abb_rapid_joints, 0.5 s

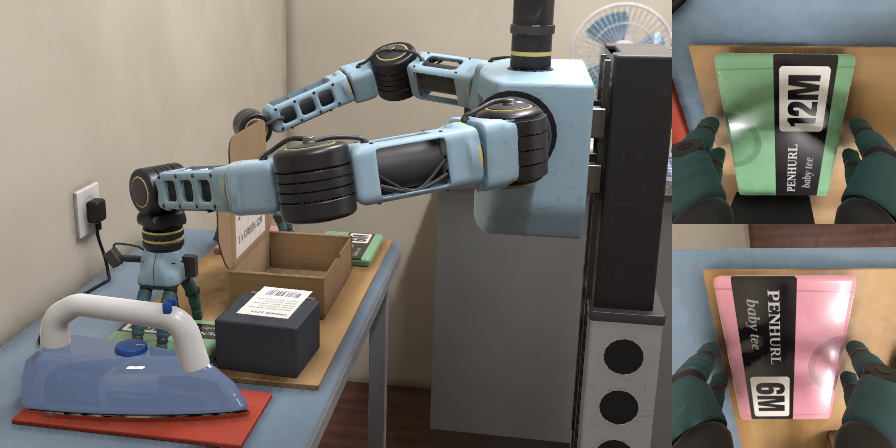R joints 98 35 -119 70 -74 69 30, 574 -251 26, 0 0 -100, -100 0 0, 112, tips 19 -72 127, 19 71 128, -19 71 128, -19 -71 128. L joints 85 41 -97 76 -91 79 -55, 557 247 27, 0 0 -100, 0 -100 0, 112, tips 19 74 126, 19 -73 127, -19 -73 127, -19 74 127. Torso joints 690. Base. Camera 55 1426 561, 20 -94 -28, -98 -21 0
T_ROB_R: MoveAbsJ [98.1,35.0,-119.4,69.7,-74.4,69.3,29.9], vmax, fine, tool0;
T_ROB_R: g_MoveTo 111.7;
T_ROB_R: Set_thumb [18.6,-72.4,126.8];
T_ROB_R: Set_index [18.6,71.2,127.6];
T_ROB_R: Set_middle [-18.6,71.2,127.6];
T_ROB_R: Set_ring [-18.6,-71.2,127.6];
T_ROB_L: MoveAbsJ [85.1,41.3,-96.8,76.1,-91.2,79.4,-54.8], vmax, fine, tool0;
T_ROB_L: g_MoveTo 111.7;
T_ROB_L: Set_thumb [18.6,73.9,126.1];
T_ROB_L: Set_index [18.6,-73.5,126.8];
T_ROB_L: Set_middle [-18.6,-73.5,126.8];
T_ROB_L: Set_ring [-18.6,73.7,126.9];
Set_torso [689.8];
Set_base [0.0,0.0,0.0];

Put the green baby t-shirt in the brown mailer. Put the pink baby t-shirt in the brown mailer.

T_ROB_R: MoveAbsJ [97.7,34.9,-119.4,69.5,-74.5,68.9,29.9], vmax, fine, tool0;
T_ROB_R: Set_thumb [18.6,-70.9,128.0];
T_ROB_R: Set_index [18.6,71.1,127.9];
T_ROB_R: Set_middle [-18.6,71.2,127.9];
T_ROB_R: Set_ring [-18.6,-71.1,127.9];
T_ROB_L: MoveAbsJ [84.8,41.4,-96.9,76.2,-91.4,79.0,-54.8], vmax, fine, tool0;
T_ROB_L: Set_thumb [18.6,71.8,127.7];
T_ROB_L: Set_index [18.6,-70.6,128.8];
T_ROB_L: Set_middle [-18.6,-70.6,128.8];
T_ROB_L: Set_ring [-18.6,70.4,128.8];
